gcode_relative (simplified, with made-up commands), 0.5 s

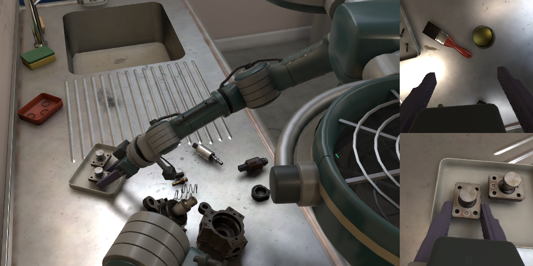R 559 -234 24, 64 -23 -73, -34 -94 0, 35. L 395 301 258, 0 0 -100, 0 -100 0, 80. Camera 356 523 814, -2 -75 -66, -100 3 -1

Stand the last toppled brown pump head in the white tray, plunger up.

T1 G91 G1 X0.0 Y0.0 Z1.0 A0.0 B0.0 C0.0 S50.0
